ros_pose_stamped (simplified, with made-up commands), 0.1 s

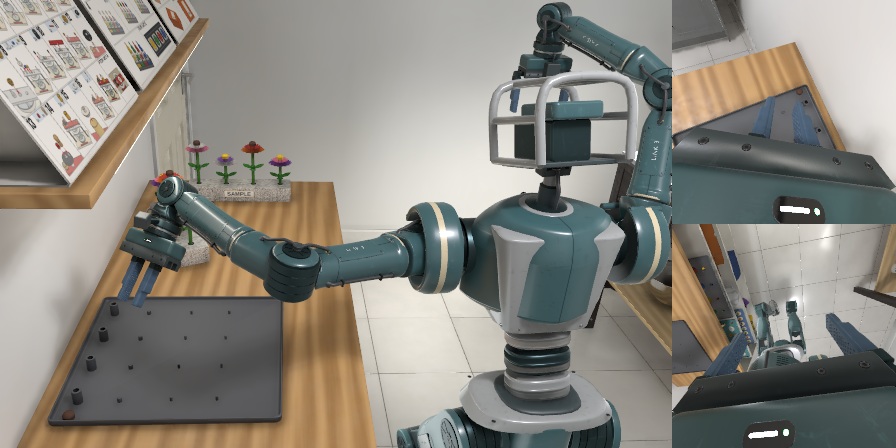R 395 -132 485, 0 0 -100, 0 -100 0, 110. L 19 786 238, -53 42 -74, 62 78 0, 26. Base. Camera -1013 587 899, 88 -15 -45, -15 -99 4
right_pose: {position: {x: 0.3951, y: -0.1322, z: 0.4847}, orientation: {x: -1.000, y: 0.001, z: 0.000, w: 0.001}}
right_gripper: {position: 0.1100}
left_pose: {position: {x: 0.0193, y: 0.7863, z: 0.2382}, orientation: {x: -0.307, y: -0.882, z: -0.118, w: 0.339}}
left_gripper: {position: 0.0259}
base: {forward: 0.0000, left: 0.0000, turn_left: 0.000}

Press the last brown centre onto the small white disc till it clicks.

right_pose: {position: {x: 0.3952, y: -0.1324, z: 0.4845}, orientation: {x: -1.000, y: 0.001, z: 0.000, w: 0.001}}
left_pose: {position: {x: 0.0191, y: 0.7866, z: 0.2378}, orientation: {x: -0.307, y: -0.882, z: -0.118, w: 0.339}}
base: {forward: -0.0269, left: 0.0241, turn_left: -0.049}
